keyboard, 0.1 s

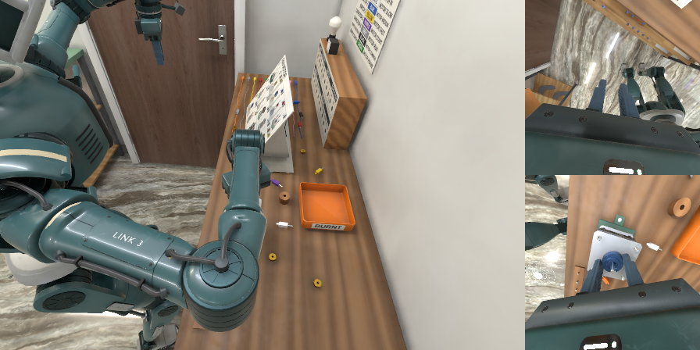R -8 558 424, 0 100 1, 89 0 46, 36. L -303 362 840, 1 100 0, 23 0 -97, 23. Base. Camera 687, 5 72 69, 100 -7 0

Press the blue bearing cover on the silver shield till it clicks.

R> f1 x11
